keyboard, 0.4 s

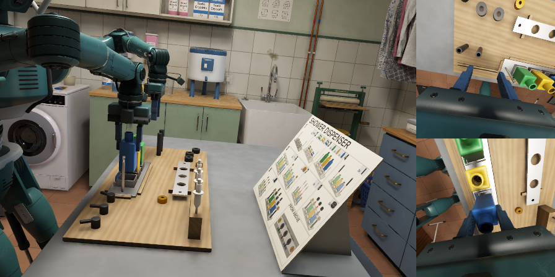R -201 289 907, 0 100 0, 100 0 2, 44. L -170 252 1193, 0 100 0, 0 0 -100, 55. Base. Camera 426, 3 26 97, 99 -10 0

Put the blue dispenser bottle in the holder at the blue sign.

R> f7 x10 L> d15 f40 w67 e1
